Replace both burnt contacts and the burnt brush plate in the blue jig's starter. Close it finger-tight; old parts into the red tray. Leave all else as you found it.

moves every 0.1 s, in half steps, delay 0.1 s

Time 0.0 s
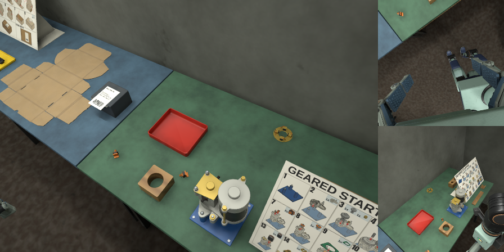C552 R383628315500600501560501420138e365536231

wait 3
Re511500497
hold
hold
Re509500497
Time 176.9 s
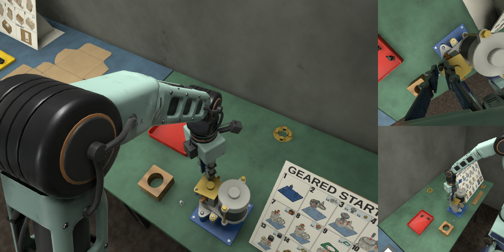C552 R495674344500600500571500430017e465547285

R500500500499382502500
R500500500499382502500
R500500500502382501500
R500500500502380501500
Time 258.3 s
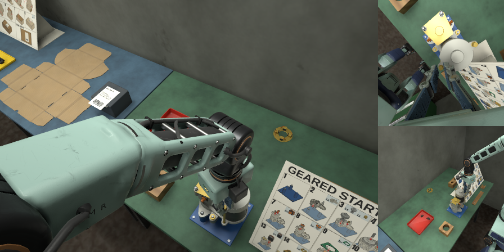C552 R505662314500600500594500534016e459538261

R500500500498618499500
R500500500500620500500
R500500500501620498500
R500500500499618497500
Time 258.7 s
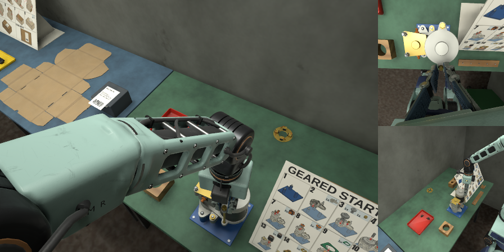C552 R505662314500600500586500448016e459538262

R500500500500620500500
R500500500500620500500
R501500498500620500500
R500500500500618500500
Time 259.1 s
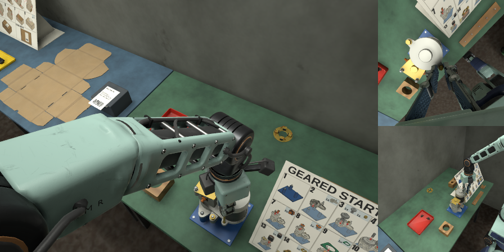C552 R505662314500600500524500403016e458538262

R500500500498618499500
R499500502498618499500
R499500502501622498500
R500500500501618498500
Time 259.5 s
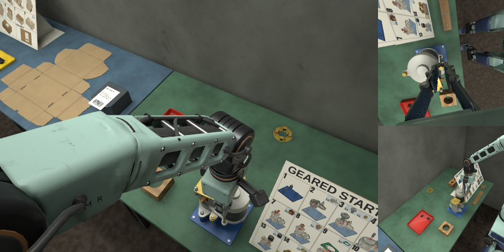C552 R505662314500600500430500428016e458538263

R501500498500614500500e492500506
R500500500498608499500
R499500502498580499490
R500500500500536500500
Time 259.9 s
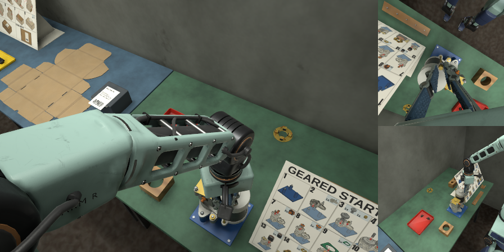C552 R505662314500600500400500491016e457538264

hold
hold
R500500500500500500500
hold
R500500500500484500500
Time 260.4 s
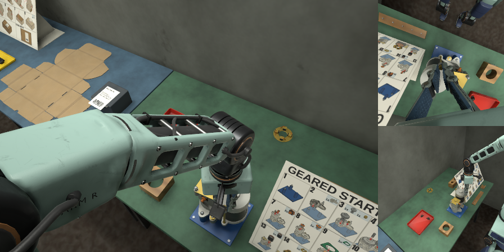C552 R505662314500600500400500500009e456538264

R500500500500454500500
R500500500500422500500
R500500500500398500500
R501500498502384501500
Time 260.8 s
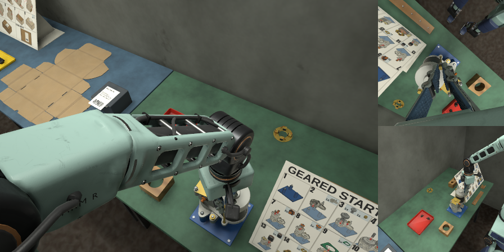C552 R505662314500600500414500449009e457538264

R501500498502380501500
R502500501500380500500
R502500501500380500500
R502500501499380502500
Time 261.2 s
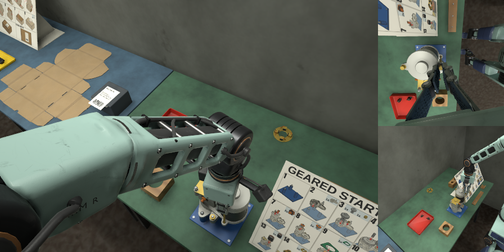C552 R505662314500600500487500401009e457538263

R502500501500382500500
R502500501500382500500
R502500501502382501500
R502500501502382501500
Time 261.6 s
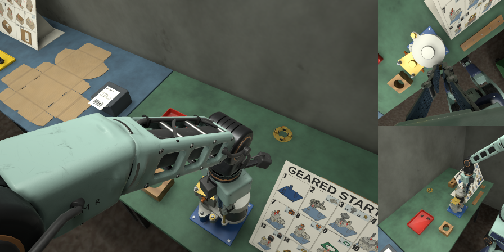C552 R505662313500600500569500427009e458538262

R501500503500380500500
R501498503500380500500
R501498503500380500500
R501498503502382501500
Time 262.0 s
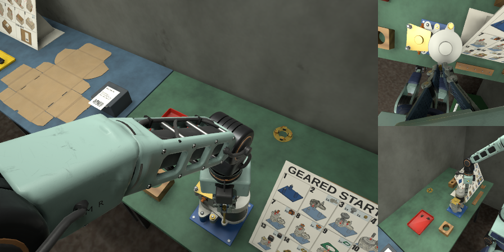C552 R505662313500600500600500509009e459538262

R499498502502382501500
R499498502502382501500
R499498502500380500500
R499498502500380500500
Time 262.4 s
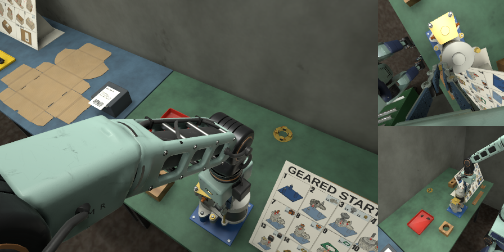C552 R505662313500600500556500583009e459538261

R499498502501380503500
R499498502501390503500
R497498501502408501500
R498498499500438500500
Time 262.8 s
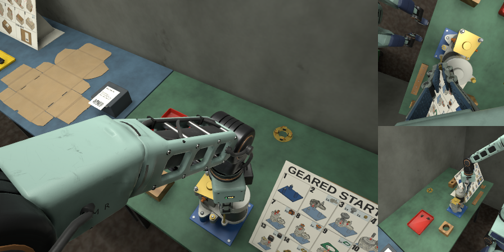C552 R505662314500600500479500598009e460538261

R500500500500472500500
R500500500
R498498499
R500496500
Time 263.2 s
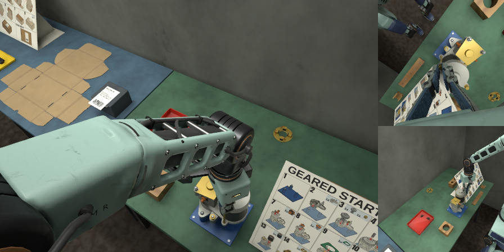C552 R505661314500600500467500594009e459538261

R500498500
hold
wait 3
R500502500
hold
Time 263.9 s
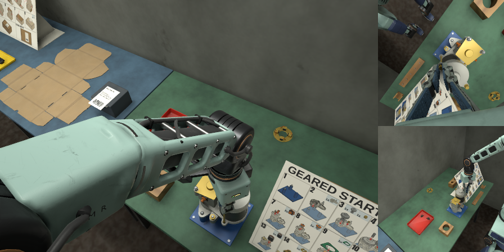C552 R505661314500600500467500594009e459538260

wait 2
R500502500
hold
R500502500
R500502500500500500511
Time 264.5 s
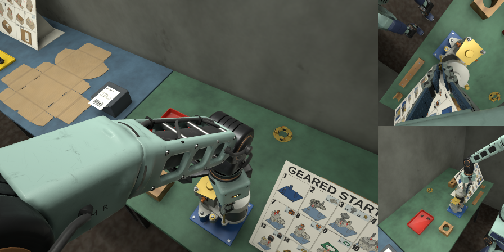C552 R505662314500600500467500594009e460538261

hold
hold
hold
hold
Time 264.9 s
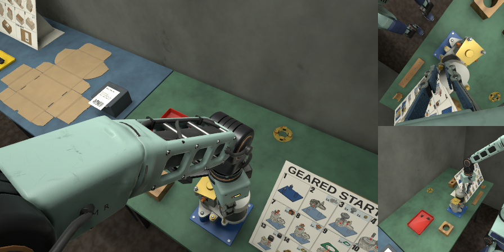C552 R505662314500600500467500594020e460538261

hold
R500486500
R500474500500506500500
R501478503500524500500
R504488506500544500500
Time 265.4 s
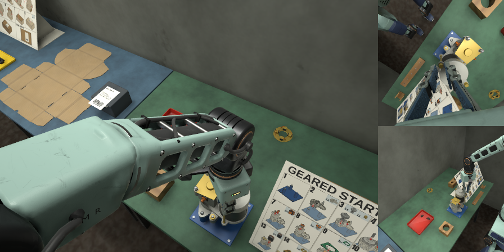C552 R505658314500600500474500597020e458538259

R509492511500568500500
R508492513500588500500
R508492513498596499500
R512492514498600499500
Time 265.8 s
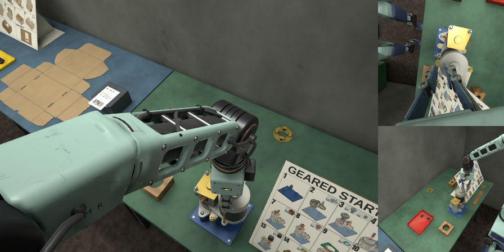C552 R507656316500600500534500594020e459538261

R512494516500600500500
R510494514501602498500
R510492514499602497500
R510492514500600500500
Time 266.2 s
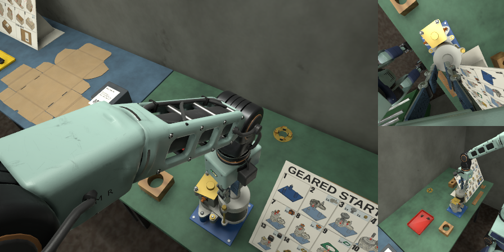C552 R509655319500600500589500545020e460539263

R512494516500600500500
R510494514500598500500
R510494514500600500500
R510496514500600500500
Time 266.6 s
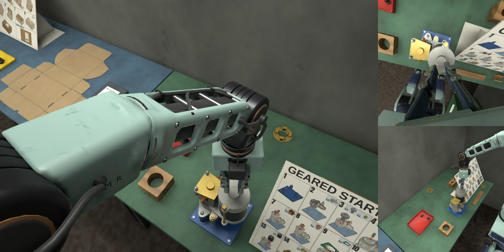C552 R511653323500600500596500472020e461539266

R510500516499600497500
R510504516498600499500
R510504516500600500500
R511506512501598498500e497506522
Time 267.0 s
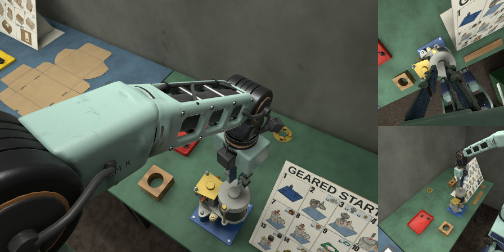C552 R514654326500600500550500413020e462541270

R510506514501598498500
R510504516501600498500
R512506514500600500500
R512506514500600500500
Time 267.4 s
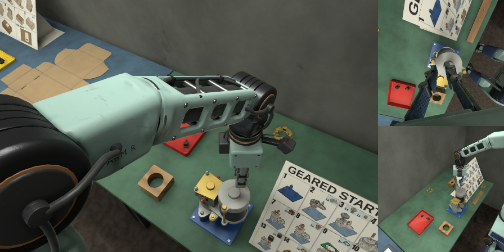C552 R516655329500600500478500402020e462542275

R510506514498600499500
R510506516499598497500
R508504513501584498500
R507504511501568498500
